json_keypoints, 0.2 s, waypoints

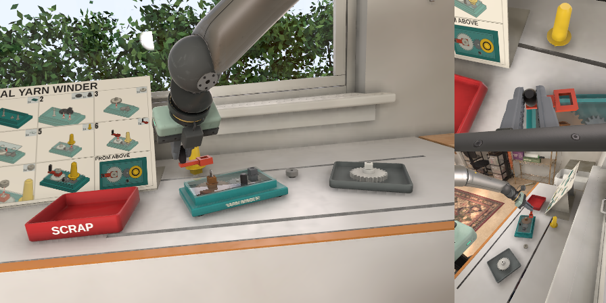R 468 486 105, 65 27 -71, 38 -92 0, 14. Camera -106 393 242, 97 0 -24, -2 -100 -9
{"arm": {"points": [390.2, 453.7, 190.7, 461.9, 501.5, 105.4, 475.0, 469.8, 105.5]}}

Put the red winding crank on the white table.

{"arm": {"points": [435.3, 461.1, 167.9, 506.0, 509.7, 83.3, 515.4, 492.1, 83.4]}}
